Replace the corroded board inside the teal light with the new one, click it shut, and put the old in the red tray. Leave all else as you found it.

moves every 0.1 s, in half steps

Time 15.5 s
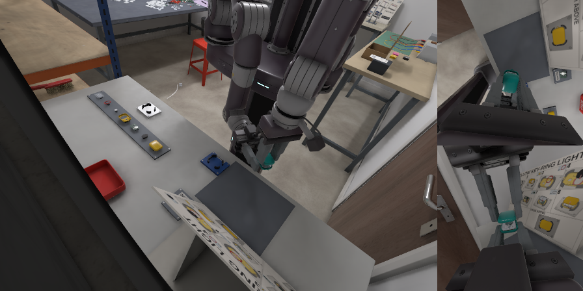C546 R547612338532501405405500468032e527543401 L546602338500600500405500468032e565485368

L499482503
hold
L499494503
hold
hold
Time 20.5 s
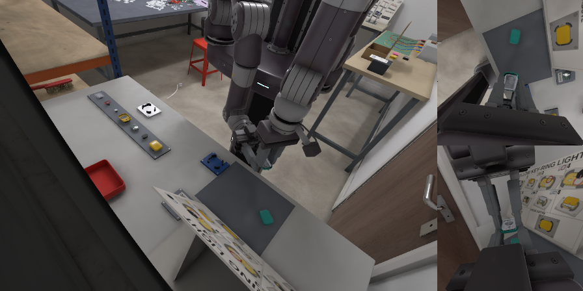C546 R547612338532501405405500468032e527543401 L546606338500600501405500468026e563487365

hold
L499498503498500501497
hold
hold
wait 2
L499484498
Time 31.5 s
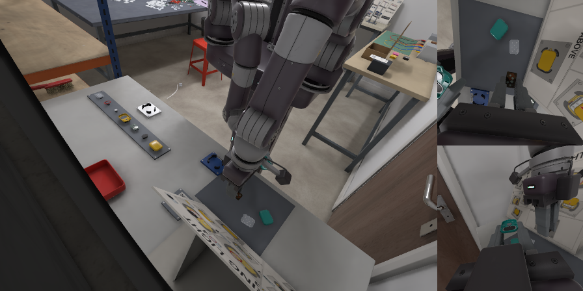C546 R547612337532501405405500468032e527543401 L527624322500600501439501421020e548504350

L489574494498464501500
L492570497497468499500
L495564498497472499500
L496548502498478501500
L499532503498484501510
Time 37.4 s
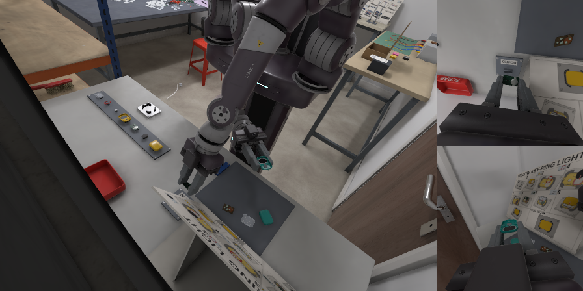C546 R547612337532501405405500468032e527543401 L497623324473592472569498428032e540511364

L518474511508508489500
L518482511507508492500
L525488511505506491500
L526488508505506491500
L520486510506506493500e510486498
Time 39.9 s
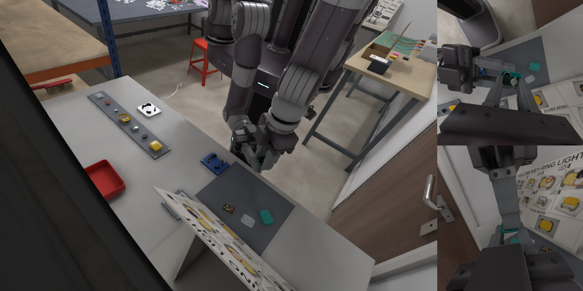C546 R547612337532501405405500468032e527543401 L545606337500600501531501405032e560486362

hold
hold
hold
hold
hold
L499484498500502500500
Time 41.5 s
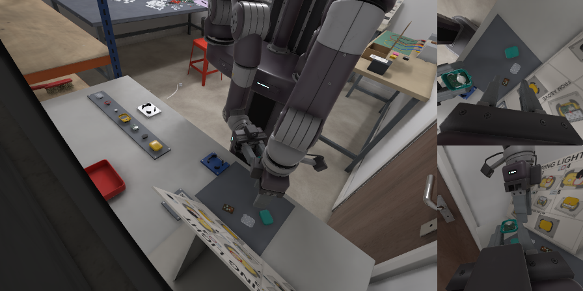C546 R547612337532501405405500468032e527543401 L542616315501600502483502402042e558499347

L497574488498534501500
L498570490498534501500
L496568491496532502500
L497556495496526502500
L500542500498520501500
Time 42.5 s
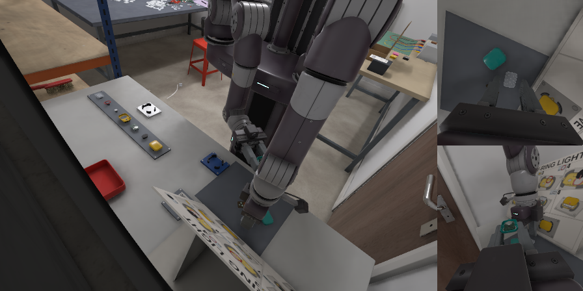C546 R547612337532501405405500468032e527543401 L541638312500600501450501413042e554517337

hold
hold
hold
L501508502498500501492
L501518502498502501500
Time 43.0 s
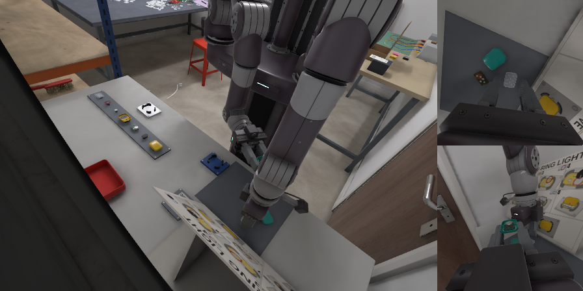C546 R547612337532501405405500468032e527543401 L541639312500600500450500413042e554517337

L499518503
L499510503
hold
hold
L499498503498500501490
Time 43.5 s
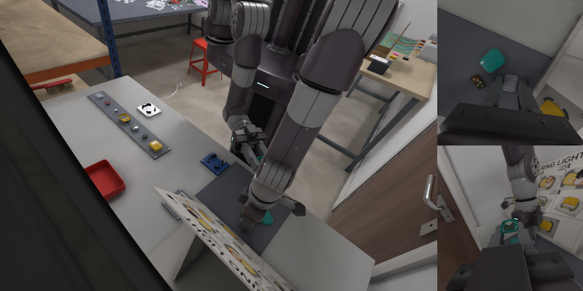C546 R547612337532501405405500468032e527543401 L541642312500600500450500414034e553520336

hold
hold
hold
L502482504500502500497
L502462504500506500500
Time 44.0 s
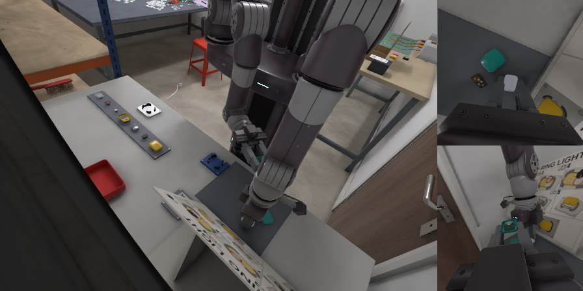C546 R547612337532501405405500468032e527543401 L541639312500600499449499414027e553518336

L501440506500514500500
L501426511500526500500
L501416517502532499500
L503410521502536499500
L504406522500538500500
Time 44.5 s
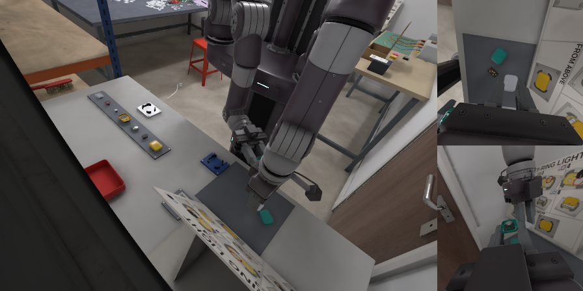C546 R547612337532500405405500468032e527543401 L542619315499600499428499430027e557502345

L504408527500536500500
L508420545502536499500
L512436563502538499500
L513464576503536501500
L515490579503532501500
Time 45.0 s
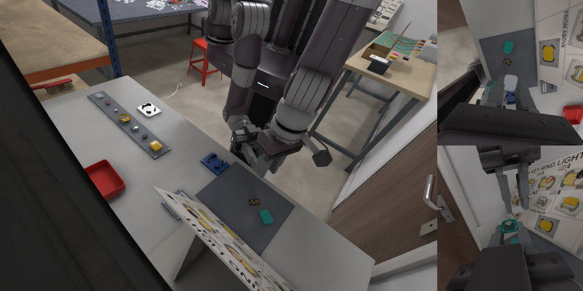C546 R547612338532500405405500468032e527543401 L545603329499600499410499457027e562486360

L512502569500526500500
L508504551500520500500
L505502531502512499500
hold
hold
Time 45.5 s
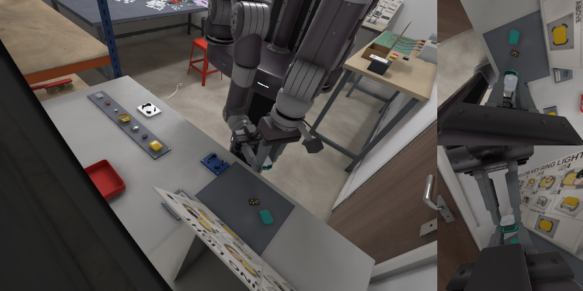C546 R547612337532501405405500468032e526543401 L546604338499600500405499469027e562484364

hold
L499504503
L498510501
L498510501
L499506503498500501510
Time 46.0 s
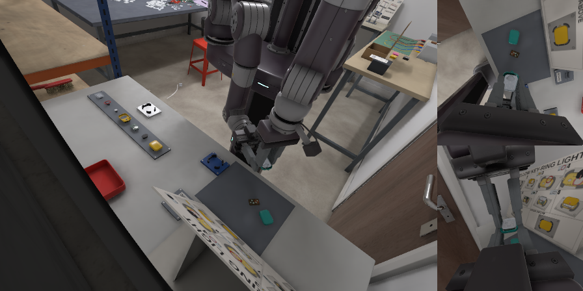C546 R547612337532501405405500468032e527543401 L546606338499600500405499469027e562485362

L499502503498500501508
hold
hold
hold
hold
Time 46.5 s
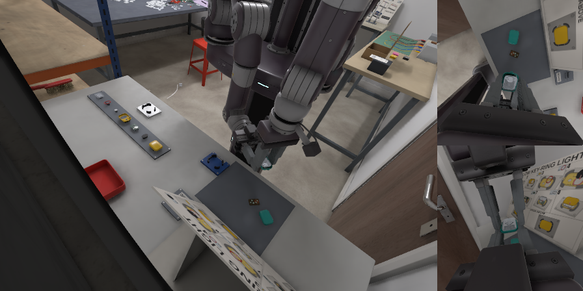C546 R547612337532501405405500468032e527543401 L546606338499600500405499469035e561485362

L502484499
L505472491500500500513
L513472472
L523482450
L528502432
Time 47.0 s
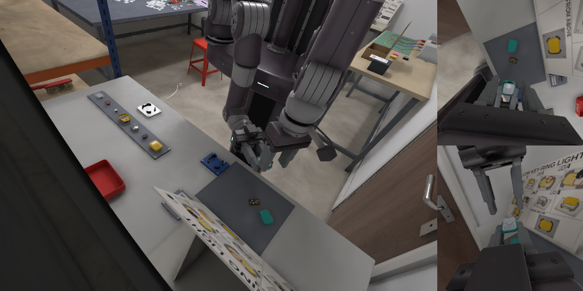C546 R547612338532501405405500468032e527543401 L550602329499600500405499469048e565484362

L528526427
L523556441
L515580462
L509592481
L506592489
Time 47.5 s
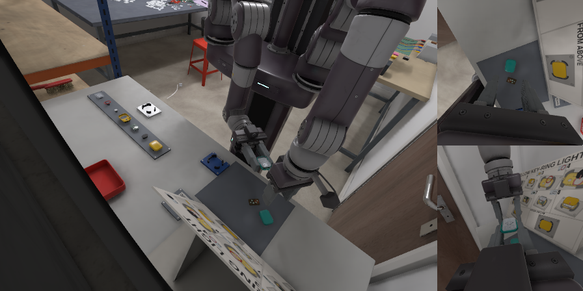C546 R547612337532501405405500468032e526543401 L554620317499600501405499469048e565498346

L504586494497500499500
L503576496
L501562497
L500544500
L501524502
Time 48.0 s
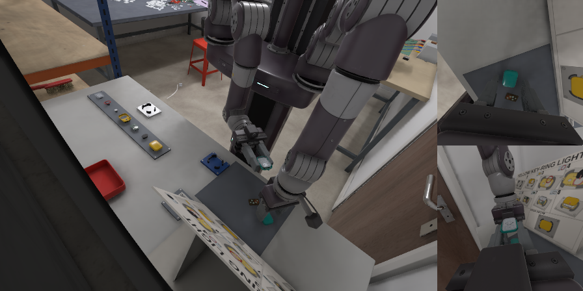C546 R547612337532501405405500468032e527543401 L555637315499600500405500469048e563513336

hold
hold
L500498504
L500500504499500498492
L500510504
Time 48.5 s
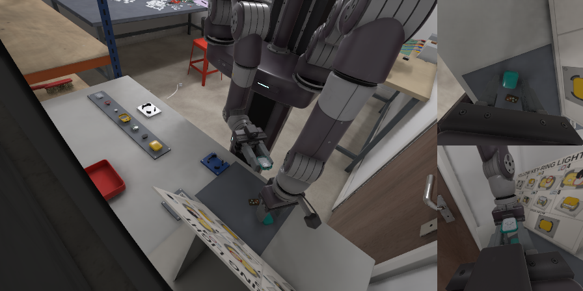C546 R547612337532501405405500468032e527543401 L555638315500600500405500469040e562514336

L500518504
L499518503
L499510503
hold
L499498503
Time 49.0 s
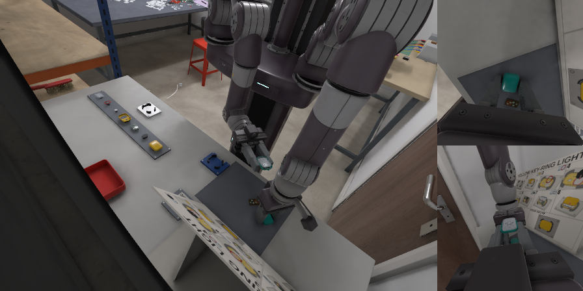C546 R547612337532501405405500468032e527543401 L555641316500600500405500469040e562517335

L501498502500500500460
hold
hold
L499498503
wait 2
L499482503
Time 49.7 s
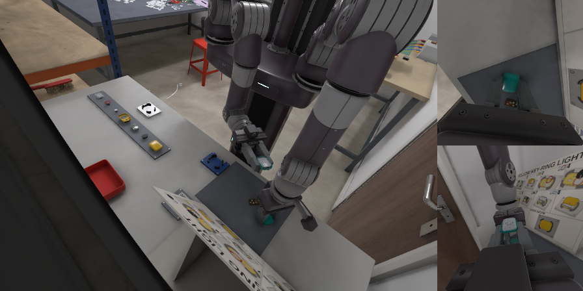C546 R547612337532501405405500468032e527543401 L555641316500600500405500469032e562517334

L499464503
L498446505
L499432507
L498418510
L494406511
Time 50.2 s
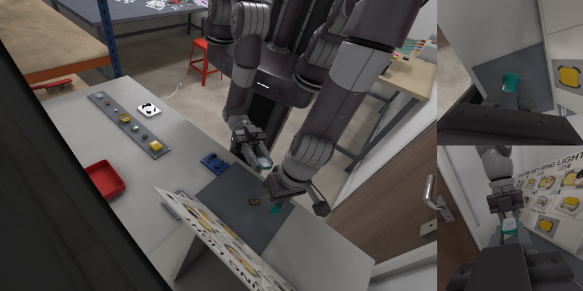C546 R547612337532500405405500468032e527543401 L555624317500600499405500469032e564504341

L494402516
L490404522
L484416541
L477434559502500499500
L473462570
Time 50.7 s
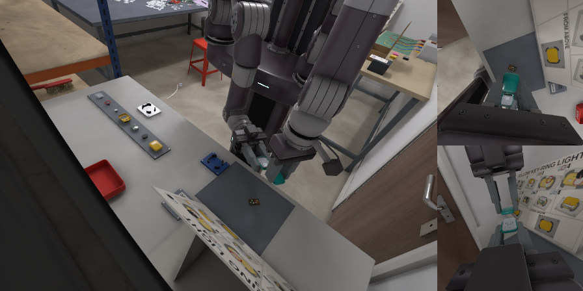C546 R547612337532500405405500468032e526543401 L550603326500600499405500468032e566487358

L474488572
L478502561
L481504544
L490502527
L497498512
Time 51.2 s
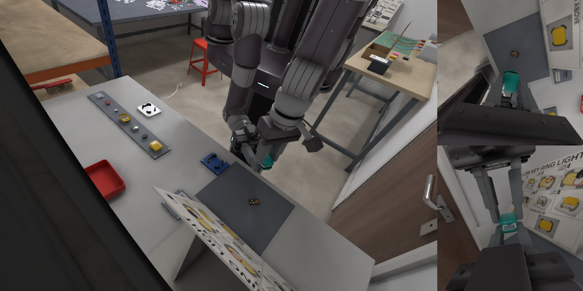C546 R547612337532501405405500468032e527543401 L546603338500600500405500468032e563484365

L500498504
hold
hold
hold
L500506504
L502512504
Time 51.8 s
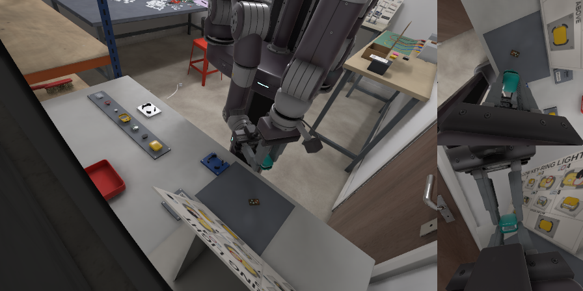C546 R547612337532501405405500468032e526543401 L546604338500600500405500468032e562484364

L501512502
L499508503500500500510
L500504504
hold
hold
hold
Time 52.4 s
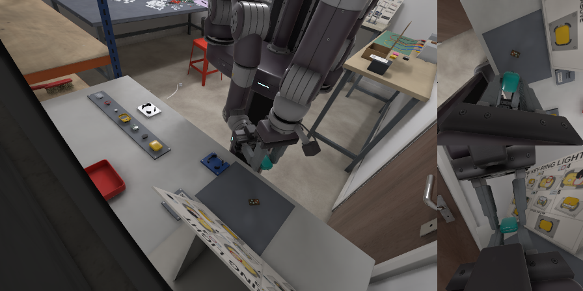C546 R547612337532501405405500468032e527543401 L546606338500600500405500468042e561486363

hold
L504496489
L507494477
L510496473
L509498476
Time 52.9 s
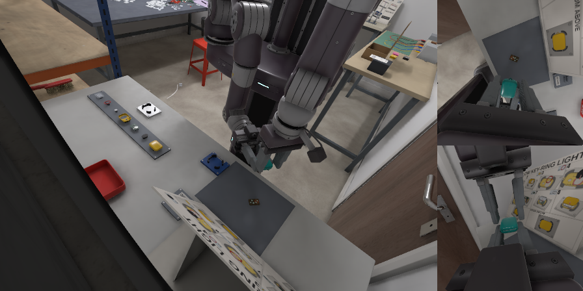C546 R547612337532501405405500468032e526543401 L548606333500600500405500468042e563486361

L506502489
L499506498
L499506503
L500504504
L500502504
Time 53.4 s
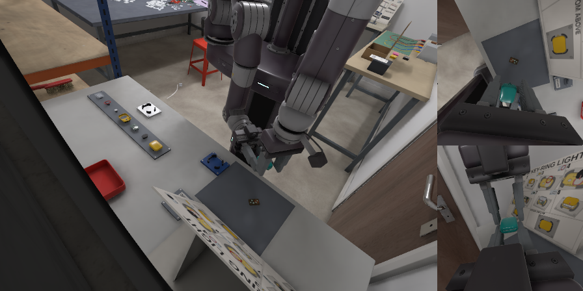C546 R547612337532501405405500468032e527543401 L548607332500600500405500468042e563487359

hold
hold
L501498502500500500488
hold
hold
L499498503
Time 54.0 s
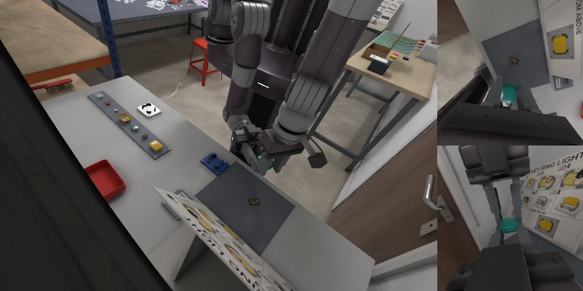C546 R547612337532501405405500468032e527543401 L548608332500600500405500468032e563488359

hold
L499498503500500500497
L499498503500500500506
hold
hold
R502498504498500501518
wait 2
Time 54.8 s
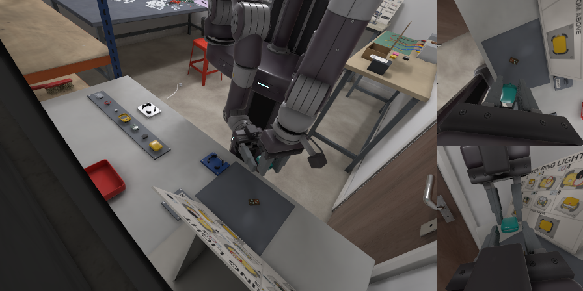C546 R547612338532500405405499468050e527543401 L548608332500600501405500468032e562488359

R499498503
R497494504
R497486508
R496482511
R497482512
R497484508492500521500
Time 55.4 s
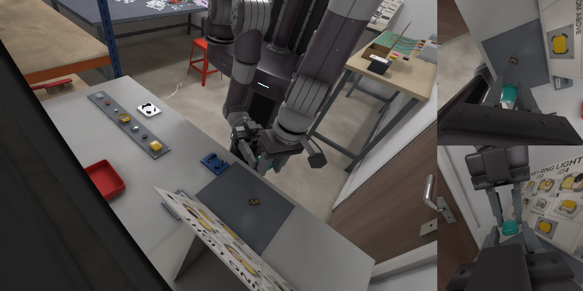C546 R546609339532500405405499468050e526540402 L548608332500600501405501468032e562488359

R500492504480500560500
R501496502469500590500
R501498502467500599500
R499498503466500602500
R499498503466500602500
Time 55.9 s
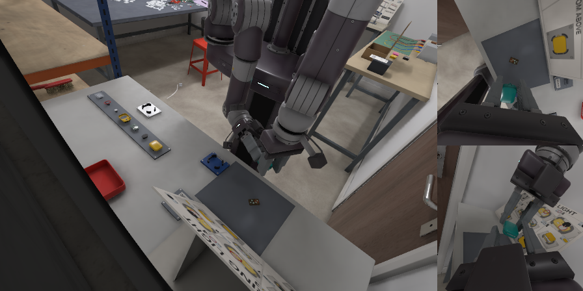C546 R546608339532500405434429477050e526539403 L548608332500600501405501468032e562488359

R499498503466502602500
R499498503465502600500
R500498504473500579500
R500500504487500539500
hold
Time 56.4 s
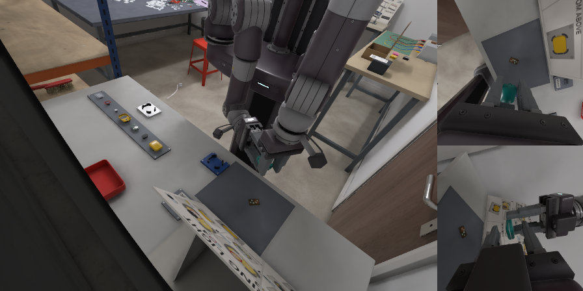C546 R546608339532500405500400500050e526539403 L548608332500600501405500468032e562488359

hold
R501496502500500500486
hold
R499498503
hold
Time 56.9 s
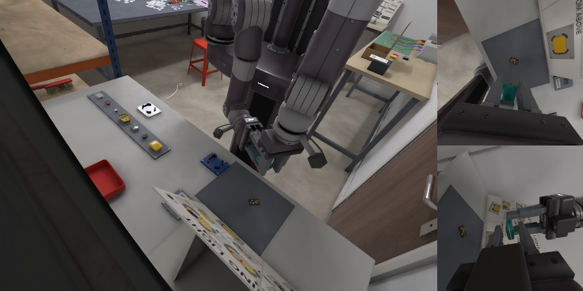C546 R546608339532501405501400500036e526539403 L548608332500600501405500468032e562488359

R501498502499500498464
R502498499
hold
hold
R500498500
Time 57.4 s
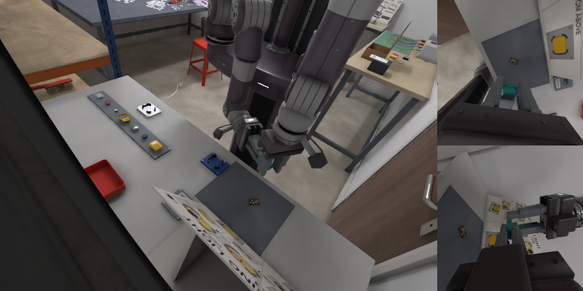C546 R546608339531500405500400500012e526539403 L548608332500600500405501468032e562488359

hold
R500498500500500500520
hold
hold
hold
hold
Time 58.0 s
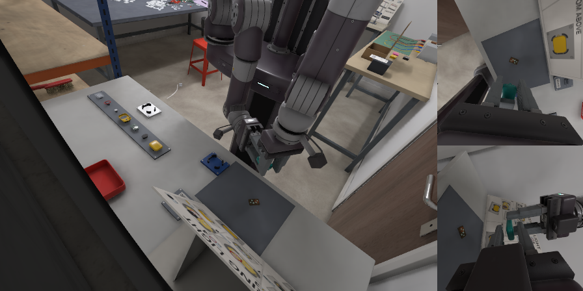C546 R546608338531500405500400500032e526539403 L548608332500600501405501468032e562488359

hold
R496498515 L503498492
R493498528 L508498479
R489498538 L513498465
R482498542500500500538 L515494456498500501500
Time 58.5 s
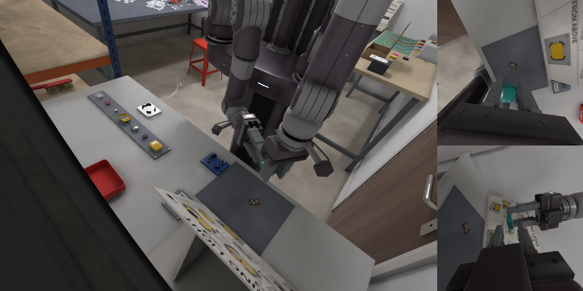C546 R544608344531501405500400499032e526539404 L550608326500600501405500468032e564489357

R464504528511506495500 L512474459
R448506507522514490500 L509464467
R437508498526520485500 L510502464
R436508501528522485500 L512556459
R436510501528522485500 L513588457
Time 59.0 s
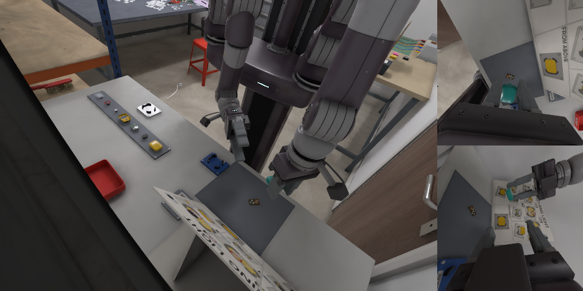C546 R530610346519518403488403479070e520532405 L553611315500600501405500468032e566493351

R437508503526522485500 L514594460
R437506507524522485500 L513594465497500499500
R438506514524522485500 L511590473
R441504515523524483500 L507578481
R439504515523524483500 L505568487
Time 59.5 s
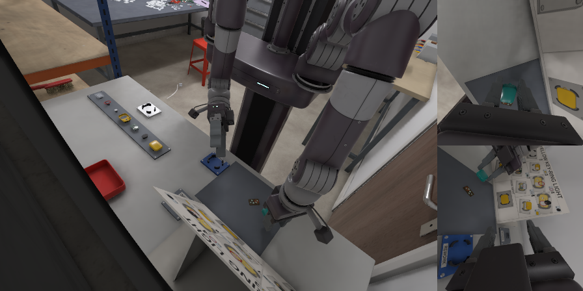C546 R514612348503538408468413463070e513522407 L556635307501600501405501468032e565513336

R440504519523524483500 L502552495
R441504521521526484500 L500534500497500499514
R442502523521526484500 L499516503
R447502523519524484500
R466500516511516490500
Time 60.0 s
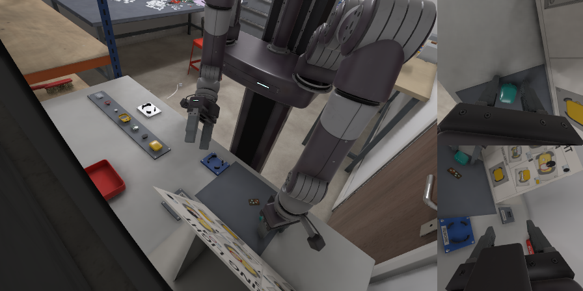C546 R499613353491555417447427457070e506513410 L556641306501600500405501468046e564520332

hold
L501498502
R501498502500500500500
hold
hold
R477500513507512492500 L500484504
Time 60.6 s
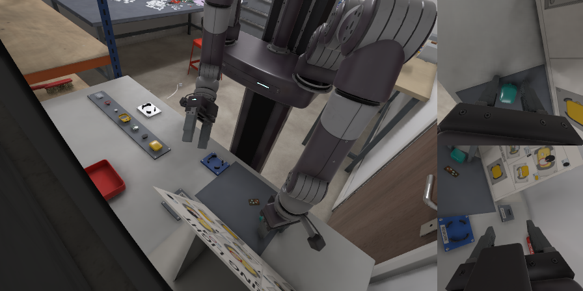C546 R499614353490555417446427458070e506512410 L556642306501600500405501468046e564520332

R456502525516522486500 L499470507
R448500531518526483500 L492464521500506500500
R447500533518528483500 L483466539501510502500
R449500533516528482500 L474478558501514502500
R452498534516528482500 L471490571500516500500
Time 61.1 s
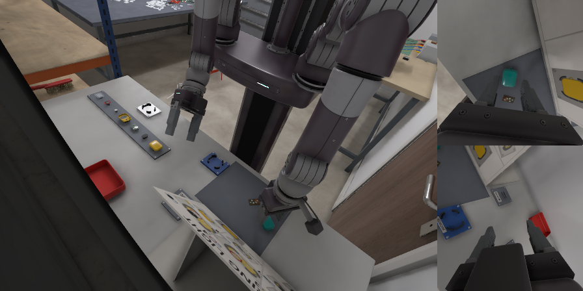C546 R486614360483569430427443463070e500506414 L553634313500600500403500475046e562512337

R453498537517528483500 L470500569500516500500
R456498538517530483500 L474508563500514500500
R458498537517530483500 L481516544500510500500
R461496536515528484500 L489520529503508501500
R475496523509518491500
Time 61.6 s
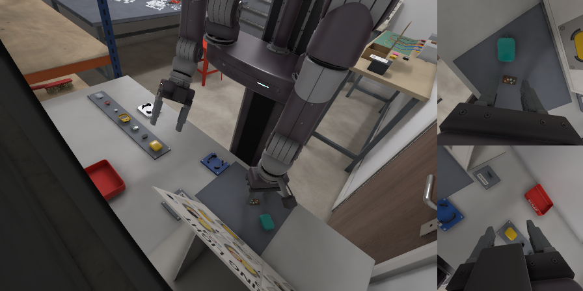C546 R474614369478581446411461477070e495500419 L547637327500600500401500486046e555512341

L500504504500502500500
hold
R501498502500500500500
hold
hold
hold
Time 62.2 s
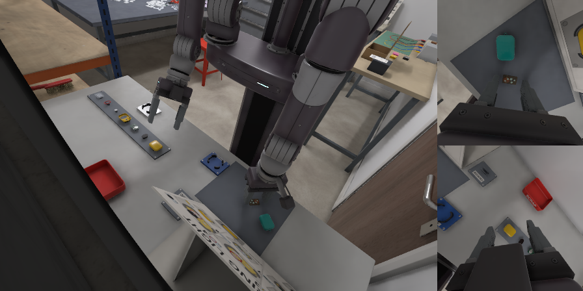C546 R473614370478582448410462479070e494499419 L547638327500600500401500487046e554513341

hold
R503500501
L503498501
hold
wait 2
L501510502500500500494
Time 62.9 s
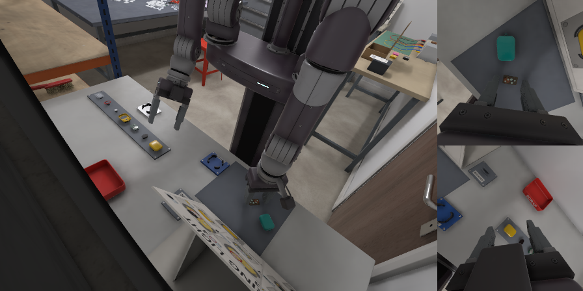C546 R473614370478582448410462479070e494499419 L547638327500600500401500487046e554513341

L502520504
L502520504501498502500
L501512502
L500504500498500501500
hold
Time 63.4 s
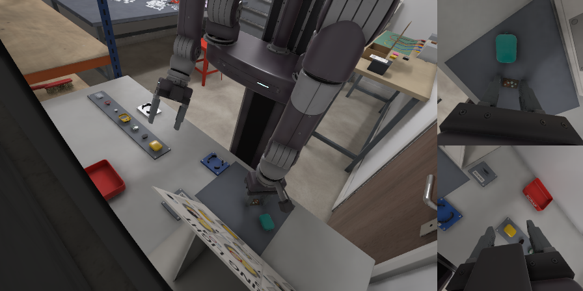C546 R473614370478582448410462479070e494499419 L547642327500600500401500486040e554516339

hold
L501500502500500500490
hold
hold
L501500502502500499497
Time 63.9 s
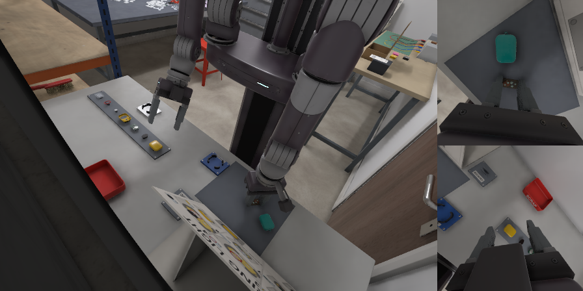C546 R473614370478582448410462479070e494499419 L547642327500600499401500486032e554516339

hold
L501500502500500500500
hold
hold
R484496518506512493500 L499482503500498500500
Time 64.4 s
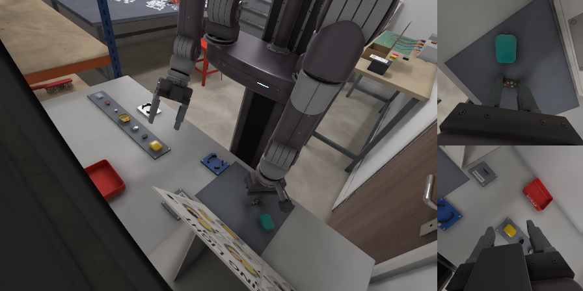C546 R473614370478582448410462479070e494499419 L547642327500600500401500486032e554516339

R470494534511524486500 L495466503500492500500
R462494542512530483500 L475454503497480504500
R465494543512530483500 L454454506498472505500
R468494544514532482500 L436466505499466507500
R469492543515532484500 L425482504498464510500
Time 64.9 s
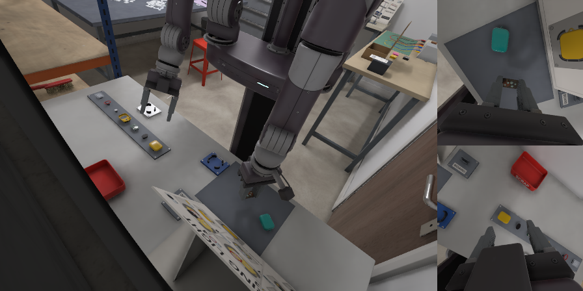C546 R465613380479591463403477500070e490495423 L539632327496600498406496467032e551508346

R471492542513530485500 L420492504498462510500
R475492540513528485500 L420494504498462510500
R484496527508518489500 L420496504500464509500
R493498514 L418494503501464511500
L420494504501464511500
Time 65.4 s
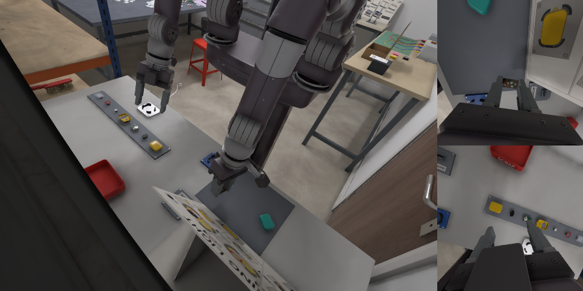C546 R460611387483595475402487517070e488493426 L517631328489599495423488438032e541509351

L420494504501464511500
L419496502501464511500
L419496502501464513500
L420494504503464512500
L418494505503464512500
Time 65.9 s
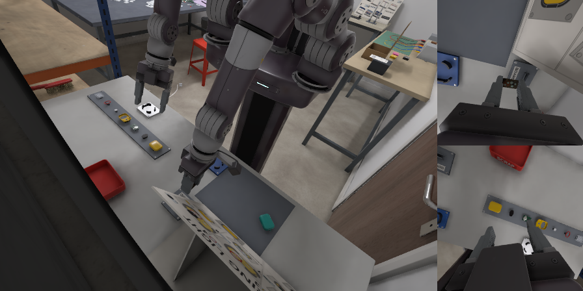C546 R460611388482595475402486517070e487493427 L496630329482598492449484416032e532513356

L420494504503464512500
L420496504504464514500
L420496504504464514500
L419494502504464514500
L420494504504466514500
